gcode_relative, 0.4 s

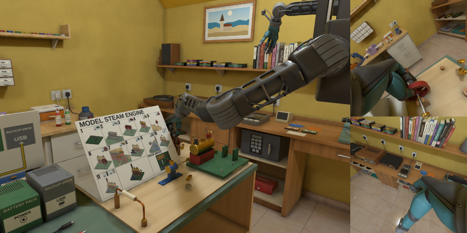R 492 -417 559, 36 33 -87, 4 -94 -34, 96, tips 15 -12 123, 21 106 124, 4 106 125, -13 107 122. L 667 206 105, 0 0 -100, -100 1 0, 8, tips 15 -33 124, 24 -56 125, 5 -57 125, -10 -42 56. Base. Camera -122 1103 503, 64 -73 -24, -75 -66 1

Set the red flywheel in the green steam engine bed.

T2 G91 G1 X-4.4 Y-1.5 Z75.2 A0.2 B-0.3 C0.1 S0.0
